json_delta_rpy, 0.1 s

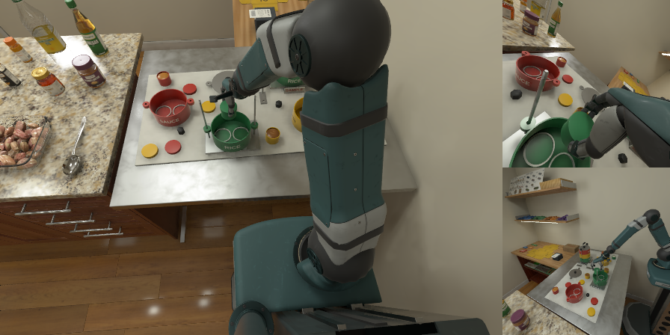R 572 204 150, -2 14 -99, 99 16 1, 53, tips 15 12 124, 24 80 125, 6 81 125. Base. Head -4 62. Camera 4 168 764, 46 -3 -88, -7 -100 0

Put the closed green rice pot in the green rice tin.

{"arm": {"position": {"x": -9.4, "y": 7.2, "z": -4.1}, "rotation": {"roll": 0.1, "pitch": -0.4, "yaw": 1.2}, "grip": 0.40}}
